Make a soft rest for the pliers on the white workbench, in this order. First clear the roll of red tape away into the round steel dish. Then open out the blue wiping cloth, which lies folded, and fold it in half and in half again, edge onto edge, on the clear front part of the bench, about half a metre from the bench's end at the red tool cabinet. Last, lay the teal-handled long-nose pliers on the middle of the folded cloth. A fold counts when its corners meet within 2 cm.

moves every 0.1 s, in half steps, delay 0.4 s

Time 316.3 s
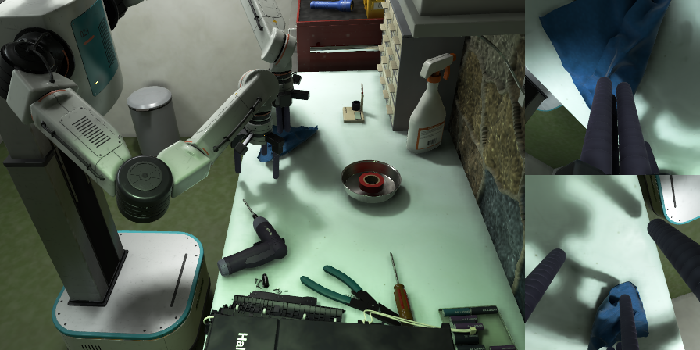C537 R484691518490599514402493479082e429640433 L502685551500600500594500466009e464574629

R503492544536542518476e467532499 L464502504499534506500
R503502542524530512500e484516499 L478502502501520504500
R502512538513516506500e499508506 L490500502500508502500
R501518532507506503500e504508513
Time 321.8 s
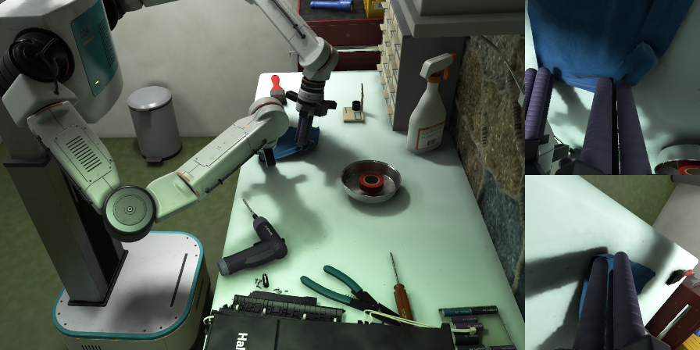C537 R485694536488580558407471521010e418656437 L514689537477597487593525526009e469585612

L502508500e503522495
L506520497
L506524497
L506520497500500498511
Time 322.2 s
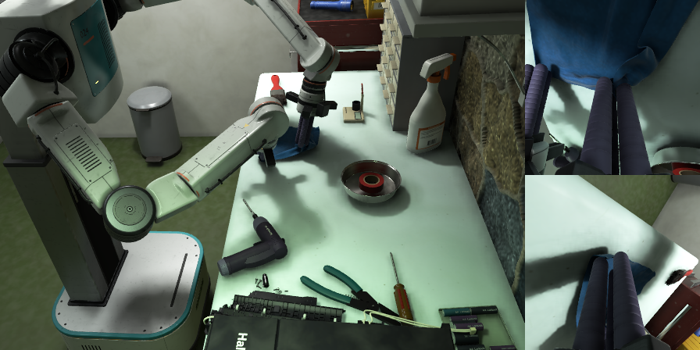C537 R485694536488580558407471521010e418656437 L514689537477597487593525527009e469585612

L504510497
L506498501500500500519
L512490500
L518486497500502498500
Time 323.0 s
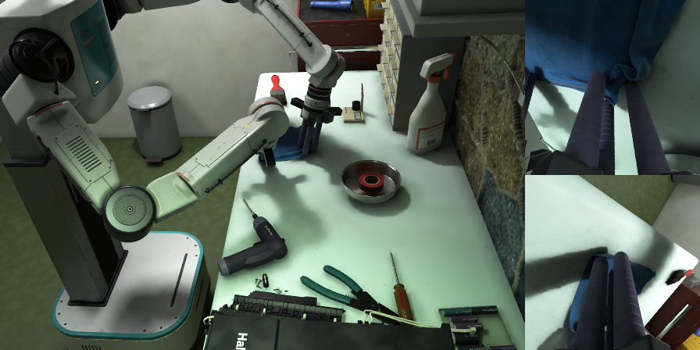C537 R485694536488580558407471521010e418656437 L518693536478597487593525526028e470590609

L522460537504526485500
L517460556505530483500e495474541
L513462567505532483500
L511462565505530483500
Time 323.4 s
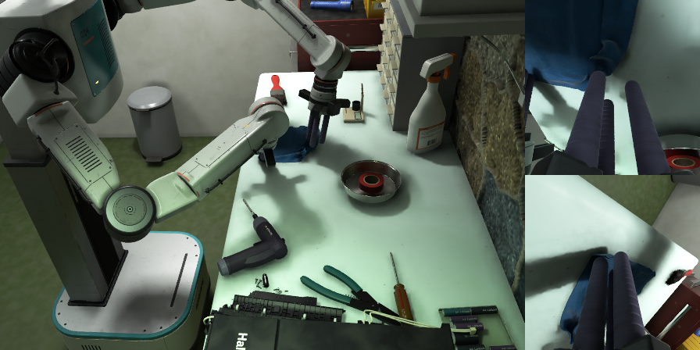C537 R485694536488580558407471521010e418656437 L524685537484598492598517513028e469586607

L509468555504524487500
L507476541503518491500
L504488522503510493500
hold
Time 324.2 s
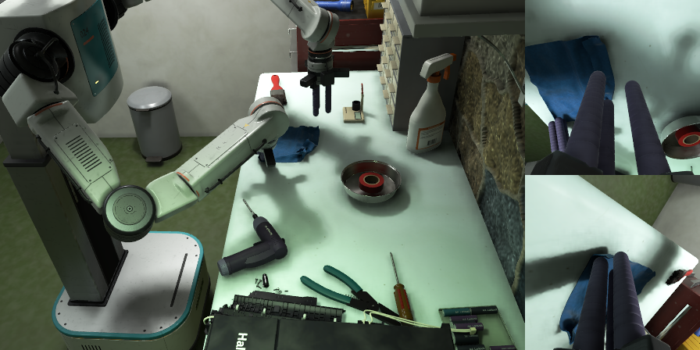C537 R485694536488580558407471521010e418656437 L529674556501600500598499482028e465575623

R508472485471518497500 L475516522502522498494
R519466483461524496500 L469520532502528498500e494512537
R532470485455526495504 L465522536504532497490e493516542
R546478486453528496500 L463526536503536495500
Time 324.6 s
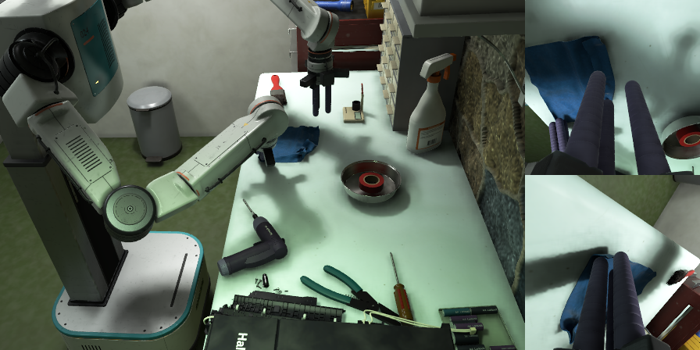C537 R486693536490583554407472525010e419655436 L528675557500600500598500478028e465575624

R555486487453530496500 L465526536503536495495
R559486486453530496500 L465524534504534497500
R553488489455528495500 L466524530504532497500
R532510499471516497500 L478534514502520498500
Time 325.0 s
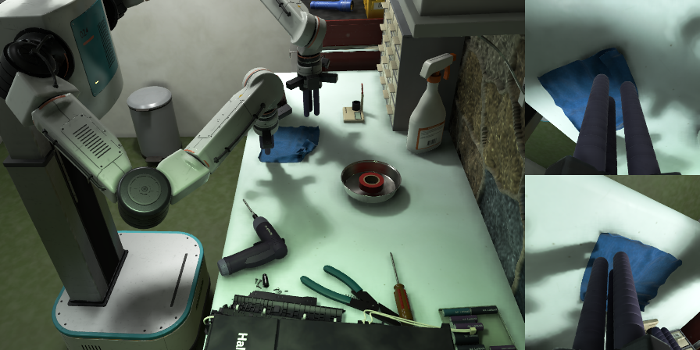C537 R493687532501597526414487550010e432644440 L521680564504600502589498455018e463577634

R510534509 L489542498e509532494
R499540508 L496540487
R497534507502500500497 L498532486
R496526503 L497526494
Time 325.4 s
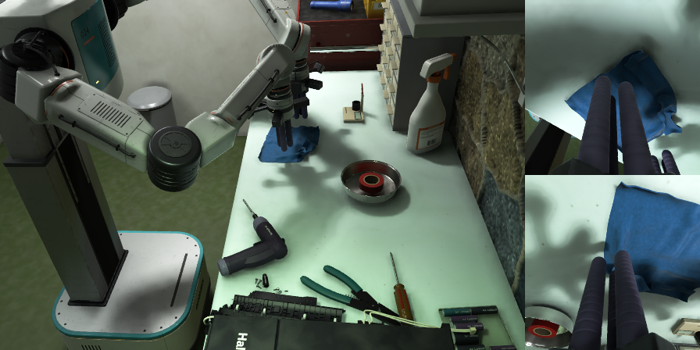C537 R504687531505600495425507566014e445631452 L515687570506600503577497437013e461578640

R496520503 L498518500
R498510502 L498508500
R498502500
hold
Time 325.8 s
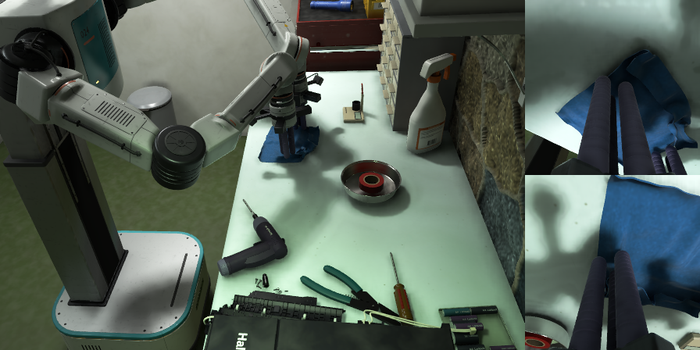C537 R504695532505600495425507566011e445636454 L515695568506600503577497437013e463583638

hold
hold
hold
R503500495496500503515 L502502502504500501513
R509498490495500505528 L509502505507500503526
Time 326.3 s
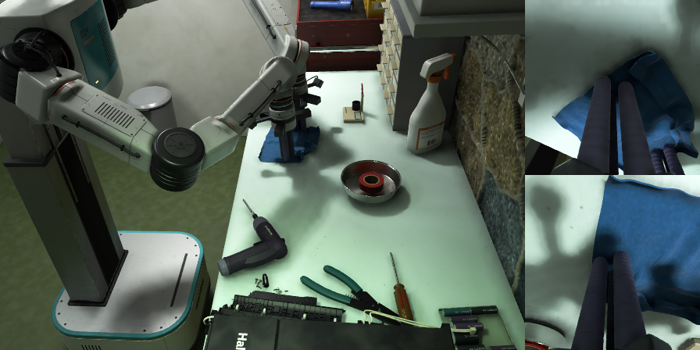C537 R504696532505600495425507566011e444636455 L515696568506600503577497437013e463584638

R510498488 L513502506505500503500
R510498488500500502540 L511502506503500504530
R508500488 L509504505
R509500490500500500513 L509504505500500500514
R511500490 L513502506500500500500
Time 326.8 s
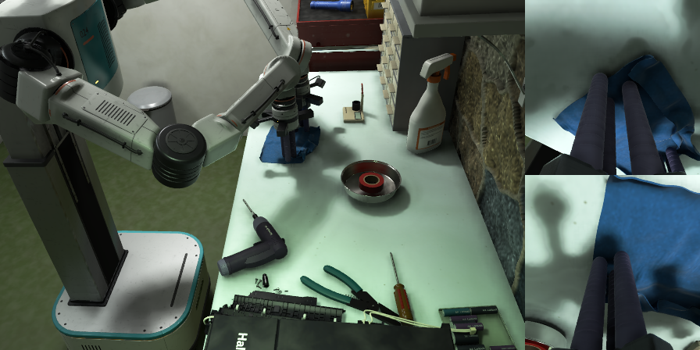C537 R506696531503600493425507566032e445635456 L517696569504600506577500437039e464584635

R511500490500500500513 L511504506500500500513
R510500488 L513502506
R508500488500500500514 L511502506502500500514e503516495
R511500490 L511502506
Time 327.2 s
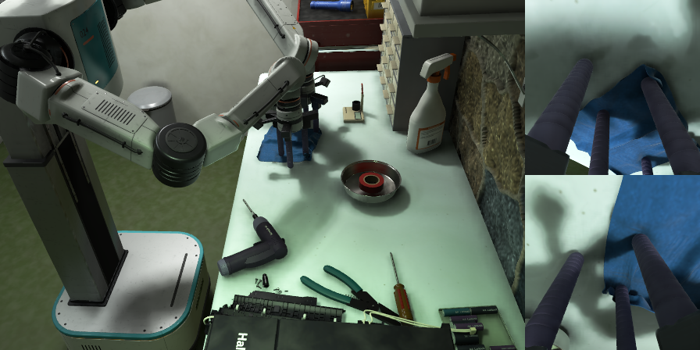C537 R508696529502600494425506566065e446634456 L520696570503600506577502437065e465585635

R511500490500500500513 L511502506500500500513
R511500490 L513502506
R509500490498500500513 L511502506502500498514
R508500488 L513502506
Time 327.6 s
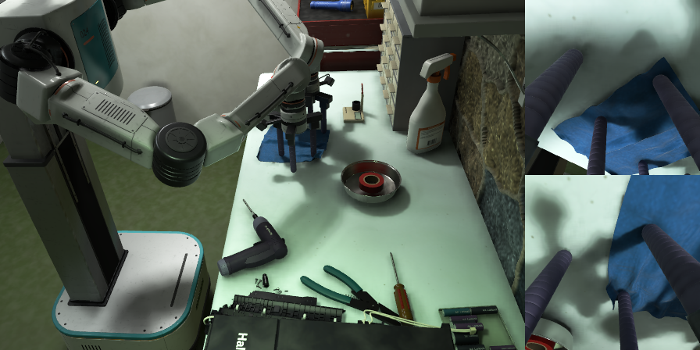C537 R510696526501600494425505566091e446634455 L523696571502600506577502437091e465587634

R509500490 L511502504
R507500493500500498500 L507502505
hold
hold
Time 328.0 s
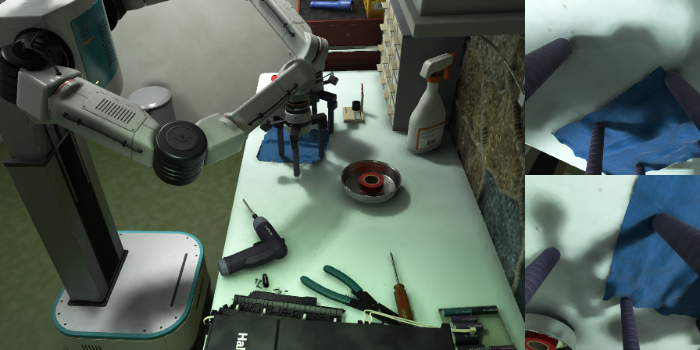C537 R512696524500600494425504566116e446633455 L526696572502600506577502437116e465587634

hold
R500484500504502497500 L498484502500498498500
R500470500507502495500 L496466503500498498491
R502460498509502492500 L485456507498498498500
R505458493509502494478 L468458513498498500471
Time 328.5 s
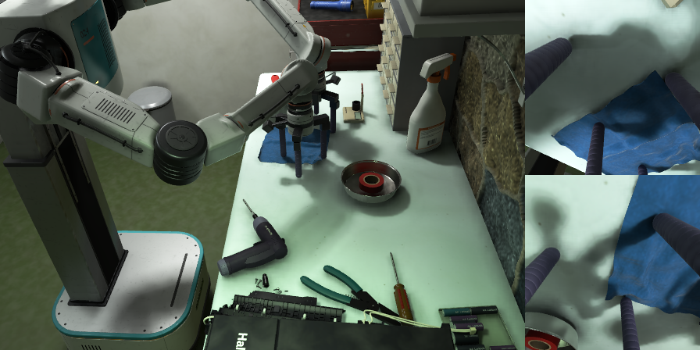C537 R513696524500600494425504566116e446633455 L527696572502600506577502436116e465588633

R513462484513502494500 L449466525498496500500e479480546
R524466472515504491460 L433476534496496503473e471484560
R530470463515504491460 L423480539496496503500e466484564
R532472460515504493460 L423480539496496503478e462484563
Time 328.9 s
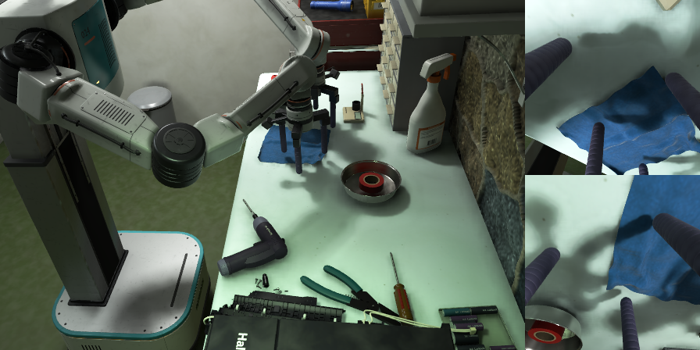C537 R514689523504600499426503567116e445632451 L525689574502600505578501438107e463582638

R532474460515504493500 L425480539496496503500e461488559
R530476461513504492460 L431482536498496502488
R525478467511502494464 L446486527498498502500
R516486477508502497500 L463490518498498502500
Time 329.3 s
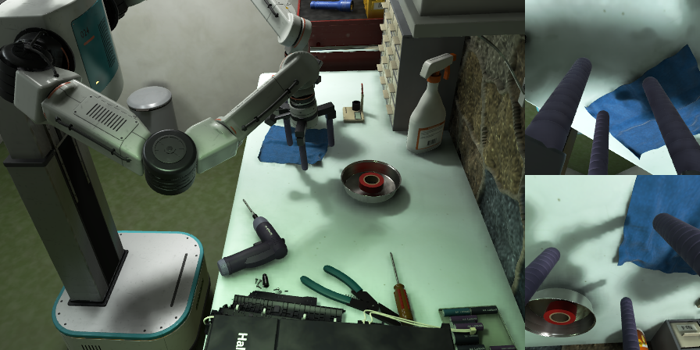C537 R520682517510599510428500569109e441632444 L510684581501600502580500440062e454577653

R508492488504502497500 L479494510
R501496496502500498500
hold
hold
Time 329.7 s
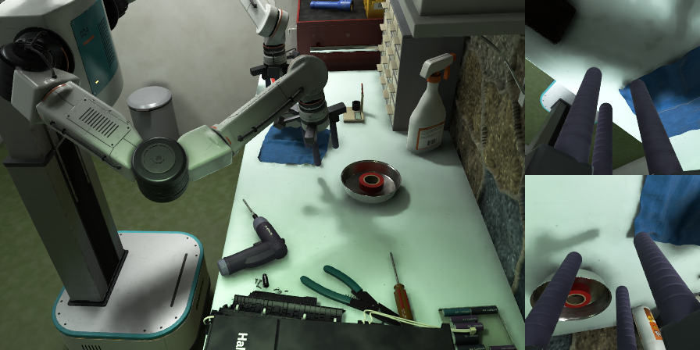C537 R526678509514597519429496571044e439633440 L497680588501600499581499442040e447575663

L498498500
hold
hold
hold
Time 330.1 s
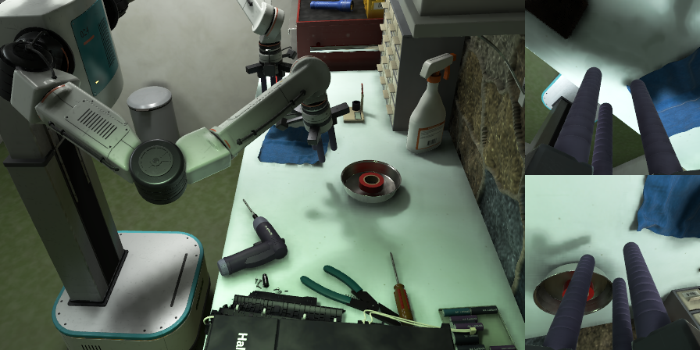C537 R527677508515597520429496571040e438633440 L496680589500600500582500442040e446575664

hold
R498498500
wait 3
R501512516490506504497 L491510485502514502497
R501526532481514509493 L487522470505530503492
R503538544476518512500 L486532462505538505500e537522457
R505542544474520512496 L483534460505540505500e537526455
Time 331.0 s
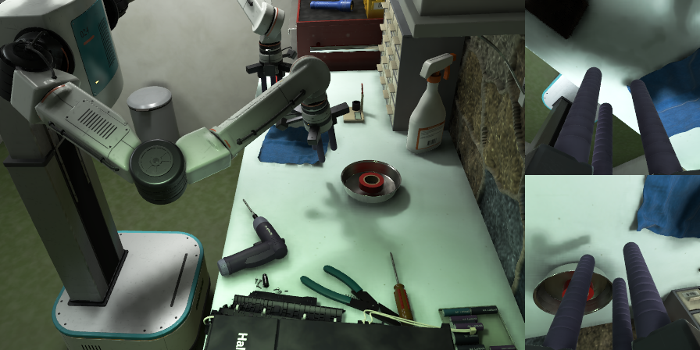C537 R527677509515597520429496571040e438633440 L496680589500600500582500442040e446575664

R502540536477516510500 L485534468505532503500e530526463
R498534525485512505500 L491532481502518502500
R498532512492506501500 L495530493
R498530502 L495526497500502500500
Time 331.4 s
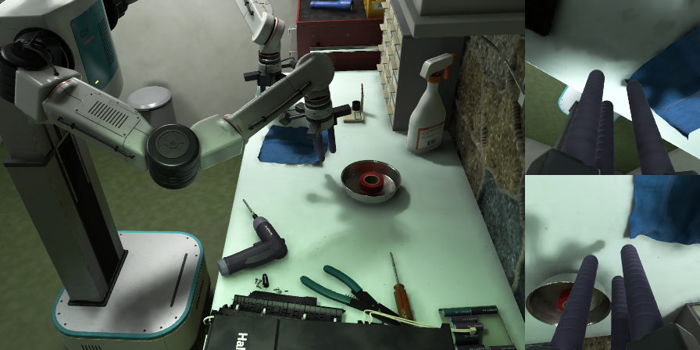C537 R528685517508600502439503579030e447630454 L493687581496600504563505423032e453578656

R498526498500500500500 L498522498
R500520498 L498516498
R504510501500498500500 L494508499500498498500
R508502501500496500500 L488504500500494500500
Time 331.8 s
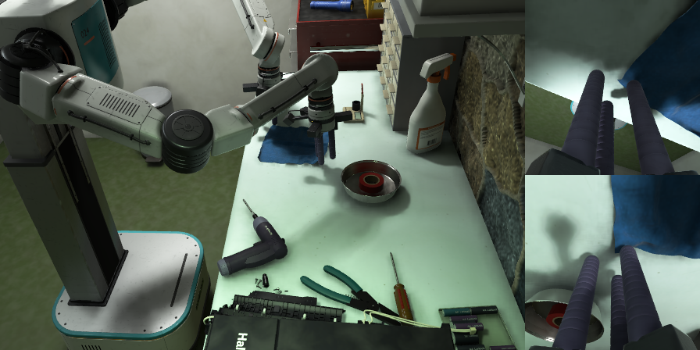C537 R529693521505600494443508582030e449631462 L492694579496600505557507418032e456582652

R510500500500494498500 L486504500500494502500
R511498502500494498500 L486504498500494500500
R512500502500494500500 L484504499502494500500
R512500500500494500500 L484504499502494502500
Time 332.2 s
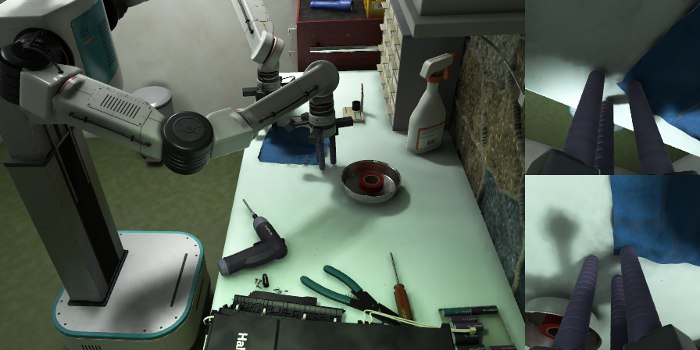C537 R530696521505600494442507581030e449632463 L491696579496600505558506419032e456582652

R512500500500494500500 L484504499500494502500
R511500502500494500500 L484504499500494502500
R506500501
hold
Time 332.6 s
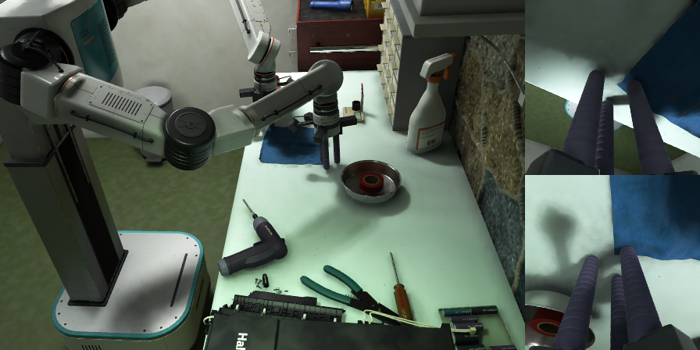C537 R533696521505600494438508578030e450631466 L489696578497600505562506421032e456581652

L494504501
hold
R498496498 L494500501
R498482498500496500500 L496486501502496500500e500500500
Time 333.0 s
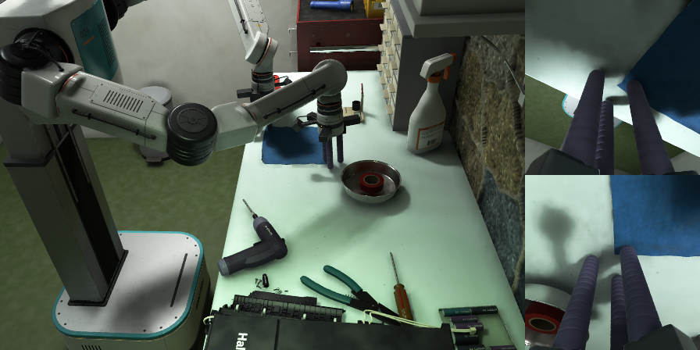C537 R534696522505600495436507577030e451630468 L487696578496600504564506423032e456581652

R494466499500492500504 L502472500502492500503
R476462504500490502500 L517464493502488498500
R457468509499486504509 L532466487501486496509
R439476514499484504500 L550474482501484496500
R430482518499484504506 L563482475501484496506e522502460
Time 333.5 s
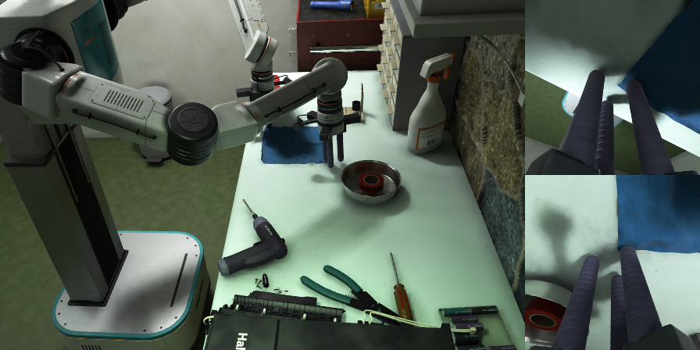C537 R534692522505600495434507575032e451628466 L488693578496600505566506425032e455580653

R424486519499484504500e490508477 L571484474501484496500e525506455
R426486518499484506503 L567486477501484496503e523506454
R438488516499486506500 L553486479501486496500e518504461
R451490512499490504500 L540488483501490496500e513504469
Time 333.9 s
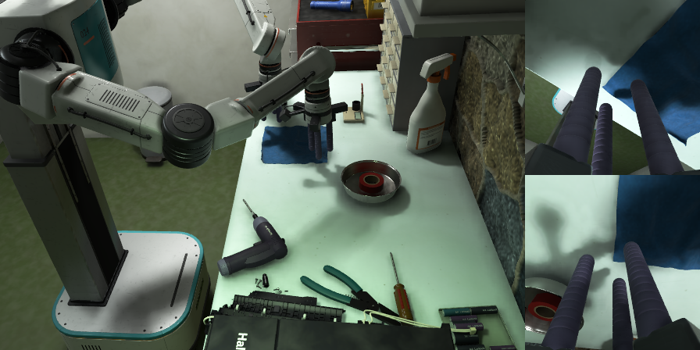C537 R522687525503600494426506566047e450627459 L498688574499600506574505433047e458577647

R473492507 L521492492501494496500e509508482
R490496502500498502500 Le505508493
hold
hold
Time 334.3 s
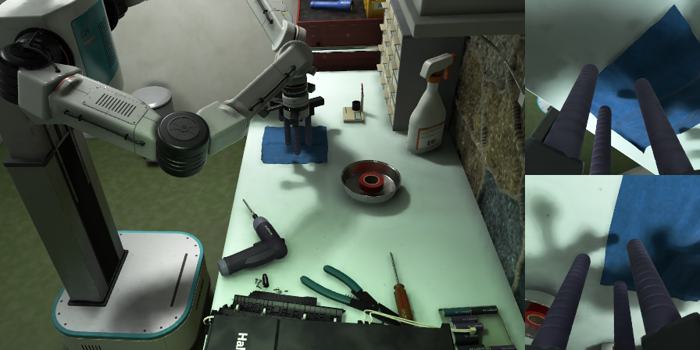C537 R509685528501600493419505558050e448627455 L511685570500600507581504441050e461577639

R496520501502500500500 L498520500496500501500
R496538503504500499500 L496538501494500501500
R496544501506500499500 L496542503496500501500
R498534500 L498534500
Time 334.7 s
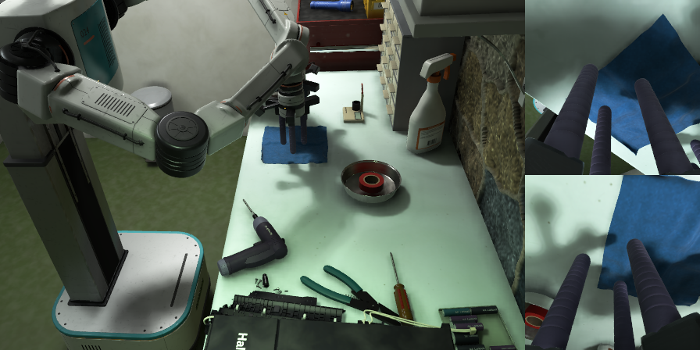C537 R508684529500600494418504558050e448627455 L512685570501600507582503442050e462577639

R498528498502500500500 L496528501498500498500
R498520500500500500492 L496520501498500498492
R496512503 L498510498
R499502504500500500484 L497504496500500500490
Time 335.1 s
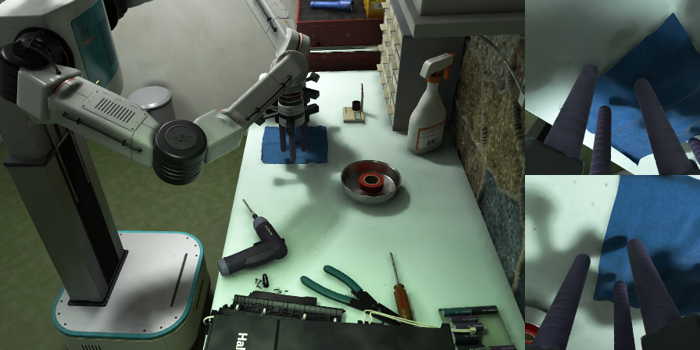C537 R508693529501600497418503558050e446633454 L512694570500600504582502442050e463582639

R501500504 L497504496500500500490
R501498504500500500490 L499504494500500500490
R499498504500500500490 L497504494502500500492
R498500502500500498493 L497504496502500500490
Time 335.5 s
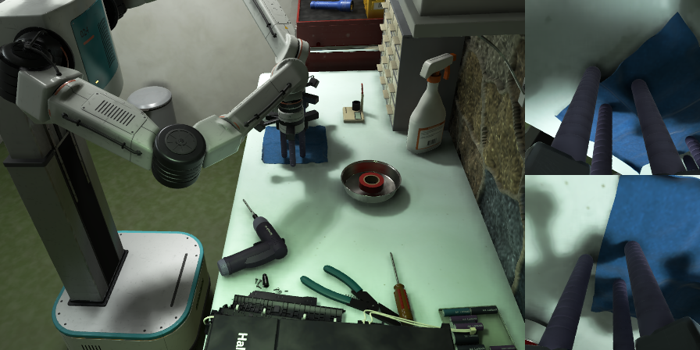C537 R508696530500600497418502558034e445635455 L511696570500600503582501442040e463584639

R498500502 L497504496
R498498502500500500492 L495504497500500500490
R499498504 L495504495
R501500504 L497504496
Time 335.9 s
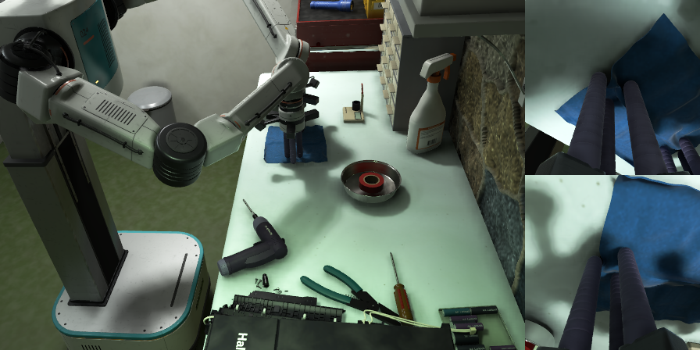C537 R508696531501600497418503558017e445635456 L511696569501600503582501442020e463583638

L497504496
R498498500
R498498500500500500495 L496504499500500500495
R498500500500500500495 L496504499500500500495
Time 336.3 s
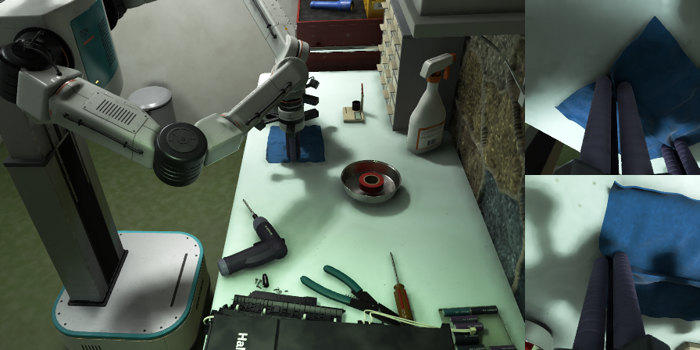C537 R508696532501600497418502558010e446635457 L511696568501600503582501442011e463583637

R498498500502500500495 L496504499502500500495
L496504499502500500495
R500500498 L496504499500500500495
hold
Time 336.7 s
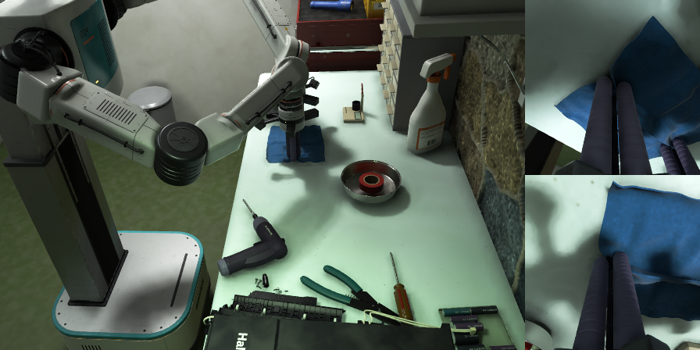C537 R508696532501600497418502558009e446635457 L511696568501600503582501442009e463583637

hold
hold
hold
R498496502516500497500 L497502496484502503500e493526530
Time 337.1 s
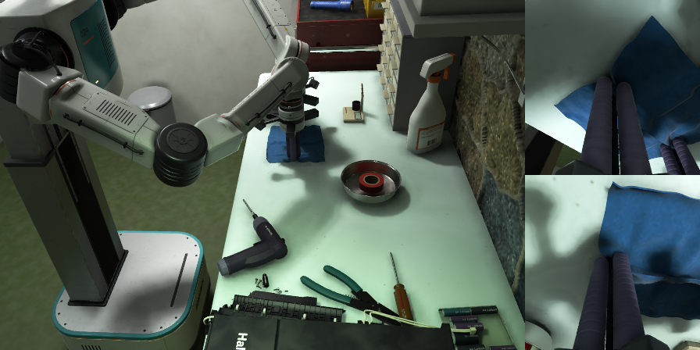C537 R508696532501600498418502558009e446635457 L511696567501600503582501443009e463583637

R499494506532500497500 L497498492468502503500
R499492506538500496500 L497496492462500504500
R497490507538500496500 L497494492462500504500
R499490506538500498500 L495492493460500505500
R499490506538500498500 L497490492460500503500e469554558
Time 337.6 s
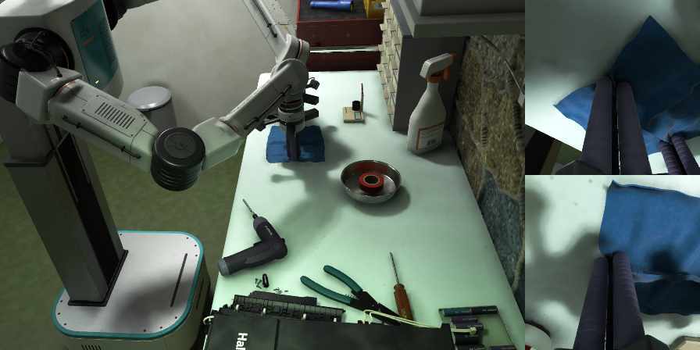C537 R508696532502600509418496557009e442639453 L511696567499600492581496442009e461587644

R499490506538500496490 L499488492462498502500e468554550
R497488507538500496500 L497486492462498504500
R498492502524500498500 L497490494476500502500
hold
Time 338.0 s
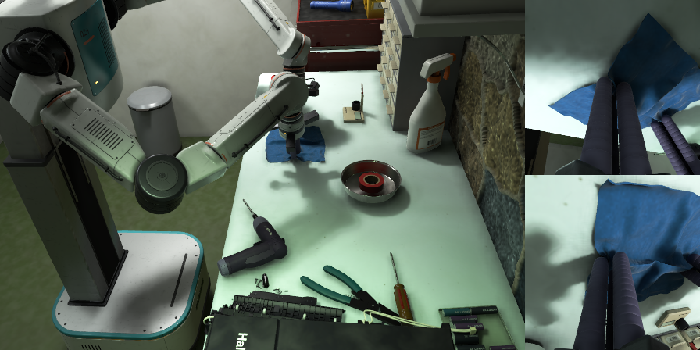C537 R508694534504593537418482554009e432649446 L511695565496593464582482445009e455596657

hold
R498498498
hold
hold
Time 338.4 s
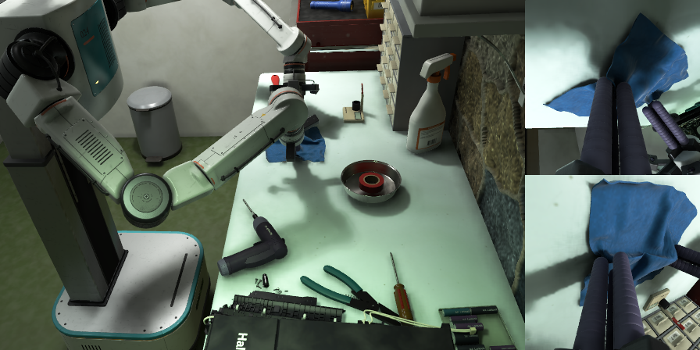C537 R508692535506585552418474551009e426655444 L511693564495585448582474450009e450602663

hold
hold
hold
hold
hold
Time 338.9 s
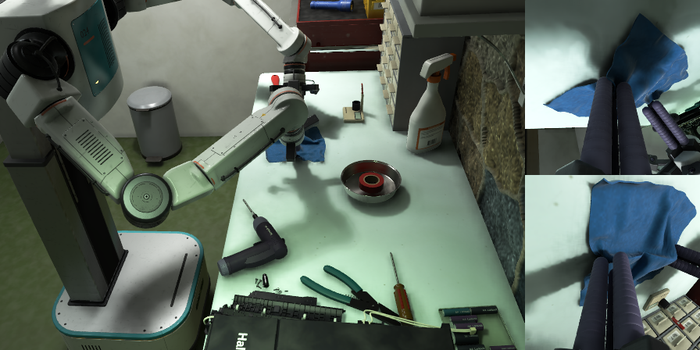C537 R508692535506585552418474551009e426655444 L511693564495585448582474449009e450602663

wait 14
R498498498502500500510 L498498500502500500500
R499492492512500498500e490500488 L498498502514500498500
R497484484522500498511e479500473 L498500502530500497500
R494482479526500498500e474500468 L496500503538500498500
R494486479528500497511e472502468 L499500504538500498500
R496488478530500497500e471502470 L499500506536500496500
R496490476530498499509e471502474 L499500508536500496500
R494490477530498497500e474502478 L499498508538500496500
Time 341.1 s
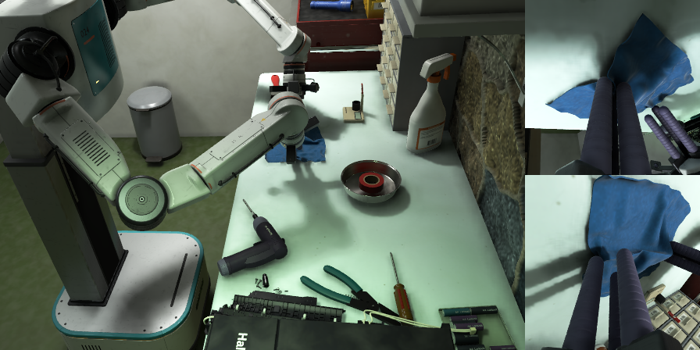C537 R508690533506579561418470548020e422655439 L511693565496592460582480446009e455595657

R496490478526500498500e479502481 L501498506536500496500
R498496486516502499500e488502490 L499498504522500498500
hold
hold
